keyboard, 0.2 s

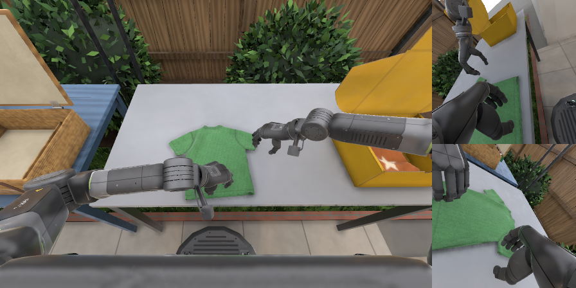R 183 550 362, -1 100 1, -81 -2 59, 45, tips 15 17 124, 21 77 125, 4 76 125, -12 77 122, -27 79 109. L 8 562 206, -2 100 0, -86 -1 -52, 39, tips 15 -20 124, 21 -74 125, 4 -74 126, -13 -74 122, -28 -76 109. Base. Head 0 54. Camera 631, 0 82 57, 100 0 0

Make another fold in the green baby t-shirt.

R> a5 f6 w35 q5 L> d42 f4 w8 k1 e8
